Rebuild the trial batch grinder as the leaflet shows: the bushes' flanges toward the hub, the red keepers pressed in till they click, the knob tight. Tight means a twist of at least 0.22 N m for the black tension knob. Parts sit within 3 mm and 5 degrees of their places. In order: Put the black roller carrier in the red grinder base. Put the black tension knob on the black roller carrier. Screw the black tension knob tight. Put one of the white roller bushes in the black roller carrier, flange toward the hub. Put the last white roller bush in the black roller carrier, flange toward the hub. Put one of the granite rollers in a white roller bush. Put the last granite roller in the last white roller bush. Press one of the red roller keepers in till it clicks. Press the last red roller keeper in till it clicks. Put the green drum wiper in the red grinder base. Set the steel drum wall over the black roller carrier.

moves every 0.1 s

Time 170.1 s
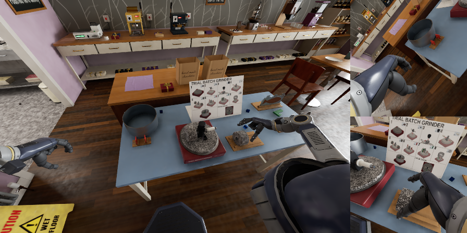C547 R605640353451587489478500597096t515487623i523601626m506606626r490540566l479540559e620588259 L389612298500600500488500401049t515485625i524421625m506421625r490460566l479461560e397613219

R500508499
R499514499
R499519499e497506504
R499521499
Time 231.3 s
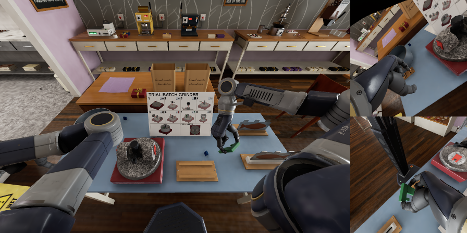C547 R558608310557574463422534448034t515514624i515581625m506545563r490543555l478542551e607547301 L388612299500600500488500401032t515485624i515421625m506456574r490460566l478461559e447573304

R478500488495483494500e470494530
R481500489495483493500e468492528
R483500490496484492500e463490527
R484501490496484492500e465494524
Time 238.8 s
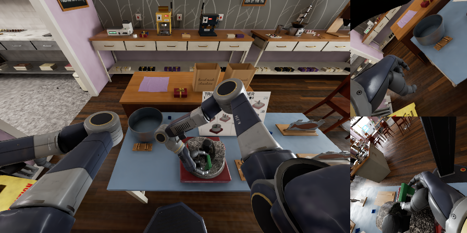C547 R537633303590541514500532405034t515514624i515581625m506545563r490543555l478542551e548559329 L388612299500600500488500401032t515485624i515421625m506456574r490460566l478461559e447573304

Rt500507500i501493500
Rt500499500i500501500
Rt500498500i501502500
Rt500498500i500503500
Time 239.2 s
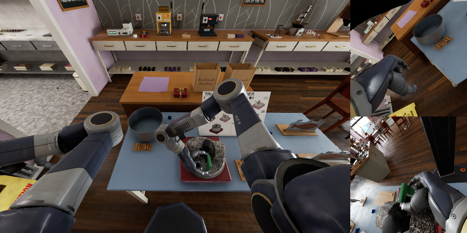C547 R537633303590541514500532405037t515512624i515583625m506545563r490543555l478542551e548559329 L388612299500600500488500401032t515485624i515421625m506456574r490460566l478461559e447573304

Rt500497500i500504500
Rt500496500i500502500m500499504r500499502l500499501
Ri500501500m500500506r500498506l500498505
R500499499m500500506r500498504l500499504
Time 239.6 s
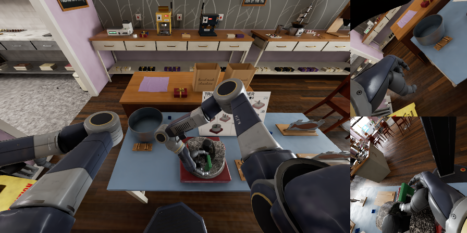C547 R537633303590541514500532405042t515508624i515586625m506545567r490542558l478540552e548559329 L388612299500600500488500401032t515485624i515421625m506456574r490460566l478461559e447573304

R499493499m500500506r500499506l500500504
R498486499m500499505r500499505l501499504
R497479498r500499505l501499504
R496474498m500499502r500500502e500484499
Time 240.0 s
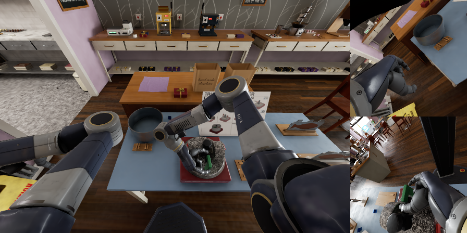C547 R536627303590541514500532405043t515508624i515586625m506544573r490540565l479539558e549556328 L388612299500600500488500401032t515485624i515421625m506456574r490460566l478461559e447573304

R496476498r500500501e501485499
R496481499e500489499
R499489499e498493499
Re500499500
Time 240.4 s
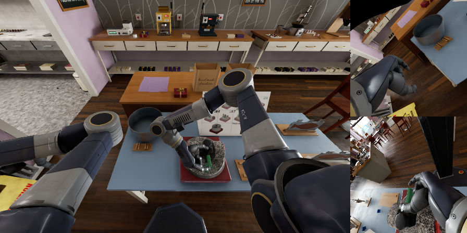C547 R535619303590541514500532405042t515507624i515586625m506543574r490540566l479539559e549550328 L388612299500600500488500401032t515485624i515421625m506456574r490460566l478461559e447573304

hold
hold
hold
Rt500499500i501503500m500500503
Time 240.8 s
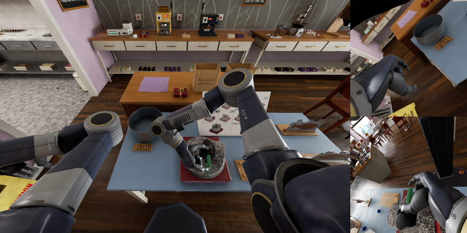C547 R535619302590541514500532405042t515507624i515586625m506543574r490540566l479539559e549551328 L388612299500600500488500401032t515485624i515421625m506456574r490460566l478461559e447573304

Rt499493501i503509501m499504520
Rt500486500i505514500m498519540
Rt500483499i506513500m499549544
Rt500488498i506509499m501557528
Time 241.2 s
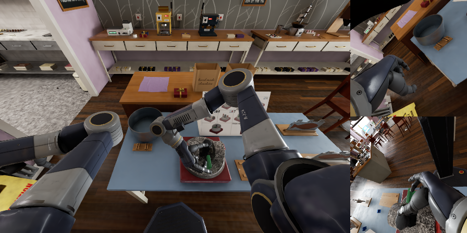C547 R535619303590541514500532405084t515491624i521602625m504577623r490540566l479539559e549551328 L388612299500600500488500401032t515485624i515421625m506456574r490460566l478461559e447573304

Ri503505498m502534509
Ri501503499m501519500
hold
hold
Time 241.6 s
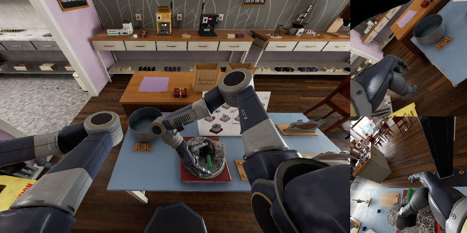C547 R535619303590541514500532405096t515488623i523606624m506606626r490540566l479539559e549551328 L388612299500600500488500401032t515485624i515421625m506456574r490460566l478461559e447573304

Lt500503501i500496501m500500503
Lt500510501i502488502m499498519
Lt500519500i505483501m499477541
Lt500522498i506480498m500453543
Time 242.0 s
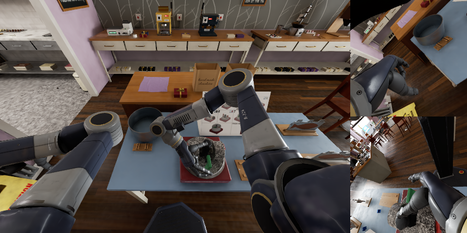C547 R535619303590541514500532405096t515488623i523606624m506607625r490540566l479539559e549551328 L388612299500600500488500401060t515500625i519405627m505445608r490460566l478461559e447573304

Lt500516498i506487498m501442528
Li504492498m501466509
Lm501481500
Lt500501500
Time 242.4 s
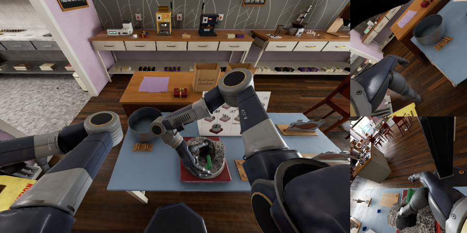C547 R535619303590541514500532405096t515488623i523606624m506607625r490540566l479539559e549551328 L388612299500600500488500401096t515512623i524395624m506397625r490460566l478461559e447573304

R500499499t500501500i500499500m500499500 L501499499t500499500i500501500m500496500
R499493502500501502500 L502494502501502501500t500499500e502494501
R497485506500503504500t500502501i500498501m500497500 L504488506502504502500t500496501i500502500m500503500e505486502
R494473511499505508500e515479496 L508478511503508503500t500494502i500501500m500503500e509475503
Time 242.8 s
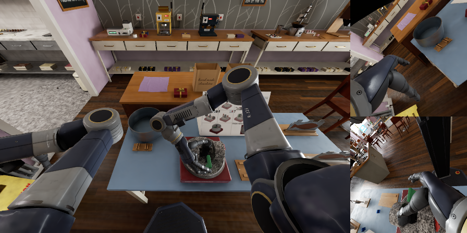C547 R533615304589545511496531405096t515490623i523605625m506604625r490540566l479539559e551548328 L389609301498600502483502401096t515510624i523401626m506396625r490460566l478461559e448570304

R491462516499507513500t500503501i500496501m500497500e516463491 L511468517504512505500t500496501i500498499m500502500e513465503
R490455518499508515500t500506501m500499500e518459488 L512464520505513505500t500497500i500499499m500504500e516456500
R490453519499508515500t500511502i500495501m500497500r500500499l500500499e520468488 L513464520505513505500t500498500i501498499m500505500e517451496
R490455519499508515500t500502500i500498500m500499500r500500501l500500501e521482490 L514470522505514505500t500497500m500505500e518454493
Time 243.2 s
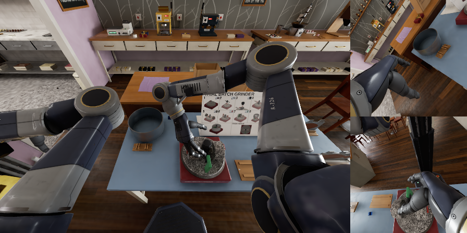C547 R528596313577564500478527406088t515498625i523599626m506602625r490540565l479539559e560533323 L394593310492599511463507407087t515505625i523405627m506401625r490460566l478461559e455552304

R493467514500506510500t500509501i500495501m500494500r500500499l500500499e515493494 L513477523506514505500i501496498m500504500e516462492
R498486506500503504500t500497499i501500499m500498500r500500501l500500501e505499499 L508486516504509503500i500496498e509477494
Rt500504500i500499500m500497500r500500499l501500500 L503495505t500499500i500493498
R499500499t500495499i500502499m501500500r500500501 Lt500489501i500498499m500505500r500500498l501499499
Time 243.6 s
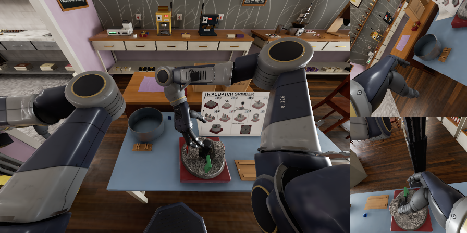C547 R526590315572569497472525407083t515500625i524597626m506598625r490540566l479539559e564530321 L397589316489598516453509412083t515502625i523403627m506404625r490460566l478461559e459541302

Ri500501500 Lt500500499i500496498m500501500r501500500l501500500
Lt500503499i500497498m500499500
R501500498 Lr500500501l500500501
L501499499t500502500i501496498
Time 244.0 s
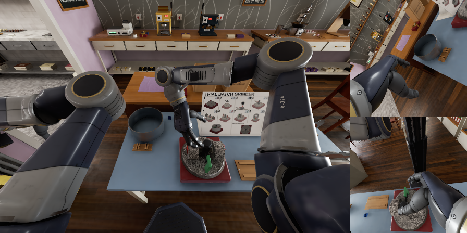C547 R526590315572569497472525407088t515496624i524598626m507598625r490540566l479539559e564530322 L397589316490598516453509412082t515502624i523405627m506404625r490460566l479461559e459541302

Rm499500500 L501499499i501496498
L501499499i501496498
Lt500491501i500495499m500504500r500500499l500500499
Lt500501500i500493498m500499500r500501500l501500500
Lt500502500i500496498m500499500r500501500l501500500
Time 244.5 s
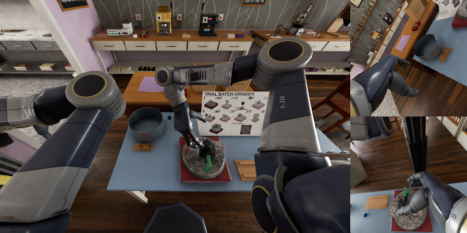C547 R526590315572569497472525407088t515496624i524598626m506598625r490540566l479539559e564530321 L397589316490598516453509412079t515498625i524402627m506406625r490460566l479461559e459541302

R499500501500501501500i500499500m500499500 L502500501501501500500t500503500i500499499m500499500r500500501l500500501
R497500505501502503500 L504501505502503501500i500499499e503496498
R493501511501503506500t500502500 L507503512503506502500t500497500i500504498m500504500e505494497
R489501520502505510500t500510501i500497501m500496500r500500499l500500499 L511504521505510502500m500503500r500500499
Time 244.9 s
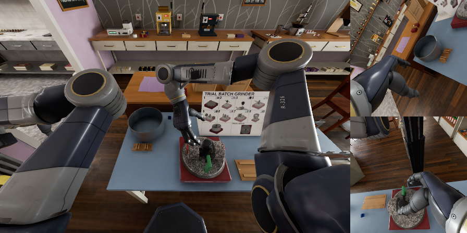C547 R524590318569572495469524408087t515496624i524597626m506597625r490540566l479539559e564531322 L399589320489598519449511415080t515501625i523405627m506406625r490460567l479461560e461539301

R486502526502507514500t500503500i500498500m501500500r500500499l500500501e503507502 L514506527506512503500t500497499i501494498m500505500
R484503528503508515500t500510501i500495501m500494500r500500499l500500499e504508502 L517507531506513503500t500497500i501488499
R484503528503508515500t500500499i500501499m500498500r500500501l500500501e502509503 L517507532507514503500t500496500m500505500
R484503529503508515500t500500499i500498499m500496500e501512504 L516507531508514503500t500495500m500504500
